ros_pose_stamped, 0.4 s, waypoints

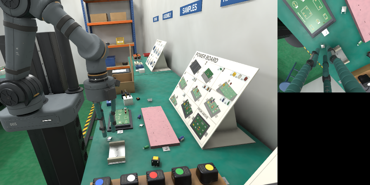R 239 351 50, -1 0 -100, -12 99 0, 29. Base. Camera 775 440 396, -93 7 -36, 10 99 -7
pose: {position: {x: 0.2394, y: 0.3513, z: 0.0498}, orientation: {x: 0.061, y: -0.998, z: -0.002, w: 0.003}}
gripper: {position: 0.0290}
base: {forward: 0.0000, left: 0.0000, turn_left: 0.000}

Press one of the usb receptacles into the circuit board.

pose: {position: {x: 0.2407, y: 0.3505, z: 0.0349}, orientation: {x: 0.065, y: -0.998, z: -0.004, w: 0.000}}
base: {forward: -0.0001, left: 0.0000, turn_left: 0.000}
